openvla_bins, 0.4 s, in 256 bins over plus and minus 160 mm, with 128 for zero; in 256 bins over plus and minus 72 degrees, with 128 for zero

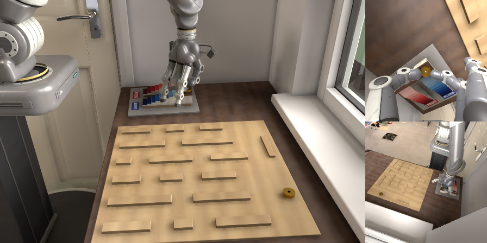R 16 -113 1146, 2 86 50, -57 42 -70, 19, tips 0 -23 158, 30 98 175, 0 20 160, -30 95 176. Camera 548, -2 -87 -50

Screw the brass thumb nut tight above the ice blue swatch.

128 128 128 127 93 109 39 128 121 130 128 128 128 128 137 132 128 128 128
